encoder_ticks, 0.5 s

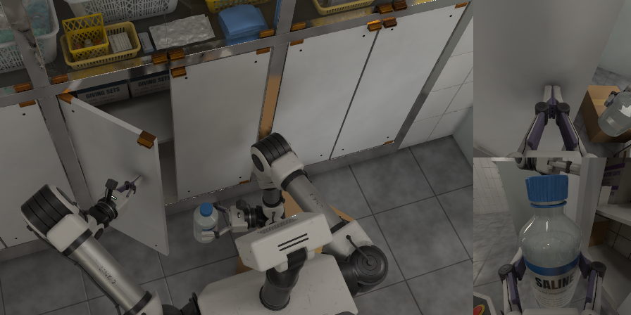R joints 97 -16 112 121 -94 -12, 444 41 560, 26 96 -9, 97 -26 0, 72. L joints 124 28 117 -75 60 -1, 575 207 682, 60 -76 -26, -78 -62 0, 0. Torso joints 367. Camera -277 282 2257, 46 -21 -86, -32 -95 6
3150,1866,3320,3421,976,1908,72,3461,2367,3385,1191,2726,2037,0,367

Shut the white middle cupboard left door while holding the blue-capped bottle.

3151,1865,3322,3422,975,1907,67,3441,2161,3225,1317,2720,2218,0,367
